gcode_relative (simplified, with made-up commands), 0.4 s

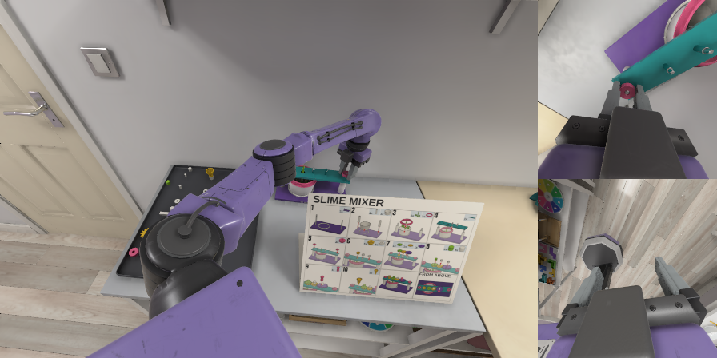R 347 -376 304, 0 0 -100, 0 -100 0, 94. L 647 427 119, 0 0 -100, -8 100 0, 27. Base. Head 58 46. Camera 93 68 712, 37 59 -72, 85 -53 0

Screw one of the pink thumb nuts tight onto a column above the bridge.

T2 G91 G1 X0.0 Y0.0 Z0.0 A-0.2 B-0.2 C17.7 S41.8
